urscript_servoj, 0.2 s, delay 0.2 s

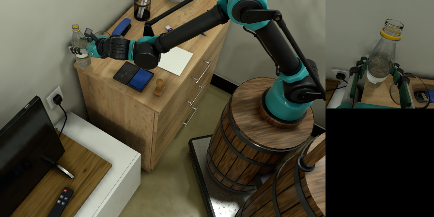R joints -70 43 134 -41 39 -132, 607 757 870, 65 59 -48, 68 -74 0, 58. Camera -351 695 1864, 50 -18 -85, -23 -97 7
servoj([-1.2267, 0.7427, 2.3419, -0.7145, 0.6778, -2.3055])
rq_move(127)

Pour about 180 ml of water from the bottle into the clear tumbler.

servoj([-1.2225, 0.6796, 2.2976, -0.6632, 0.6593, -2.2884])
rq_move(148)
